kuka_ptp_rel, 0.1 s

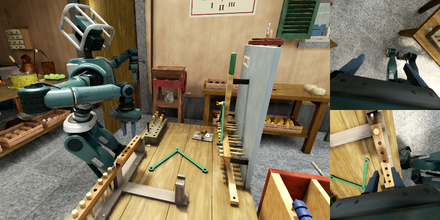R joints 83 114 -85 141 -89 87 -35, 218 -406 179, 0 0 -100, -88 47 0, 34. L joints 93 74 -67 133 110 -108 63, 298 280 294, 0 0 -100, 0 -100 0, 110. Torso joints 353. Base. Camera 223 -1120 571, 21 91 -37, 97 -23 -1

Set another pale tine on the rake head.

R: PTP_REL {A1 -0.47, A2 -5.27, A3 0.94, A4 0.73, A5 -0.14, A6 0.63, A7 5.99}
